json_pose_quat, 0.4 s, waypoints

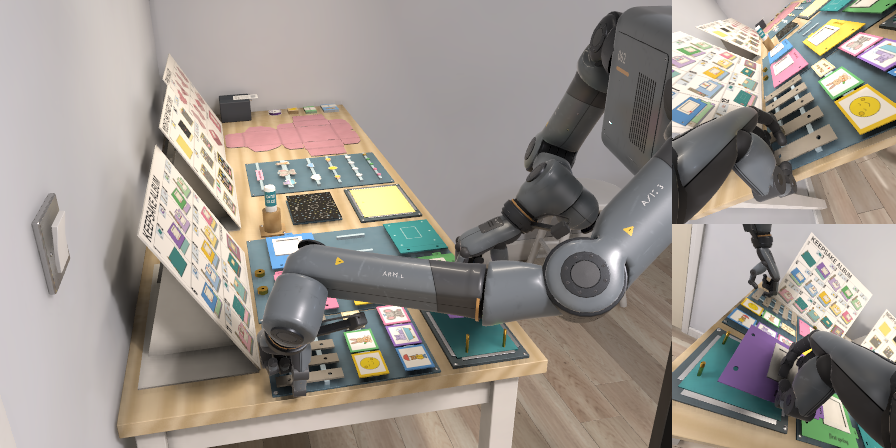R 357 23 56, 10 3 -100, 99 7 10, 0, tips 17 36 108, 25 54 110, 6 44 67, -13 41 60. L 655 221 6, -1 0 -100, -42 91 0, 12, tips 17 -26 108, 26 -66 109, 6 -44 75, -13 -40 67. Base. Camera 515 1028 649, 7 -90 -42, -100 -6 -3
{"right": {"position": [0.357, 0.023, 0.056], "rotation": [0.026, 0.680, 0.732, 0.042], "gripper": 0.000, "thumb": [0.017, 0.036, 0.108], "index": [0.025, 0.054, 0.110], "middle": [0.006, 0.044, 0.067], "ring": [-0.013, 0.041, 0.060]}, "left": {"position": [0.655, 0.221, 0.006], "rotation": [0.005, 0.213, -0.977, 0.000], "gripper": 0.012, "thumb": [0.017, -0.026, 0.108], "index": [0.026, -0.066, 0.109], "middle": [0.006, -0.044, 0.075], "ring": [-0.013, -0.040, 0.067]}, "base": [0.000, 0.000, 0.000]}

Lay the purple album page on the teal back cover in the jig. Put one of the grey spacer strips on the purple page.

{"right": {"position": [0.347, 0.038, 0.055], "rotation": [0.024, 0.680, 0.731, 0.047], "thumb": [0.021, 0.054, 0.097], "index": [0.024, 0.037, 0.097], "ring": [-0.013, 0.042, 0.059]}, "left": {"position": [0.655, 0.221, 0.005], "rotation": [0.005, 0.213, -0.977, -0.001], "thumb": [0.018, -0.026, 0.108], "index": [0.026, -0.066, 0.110]}}
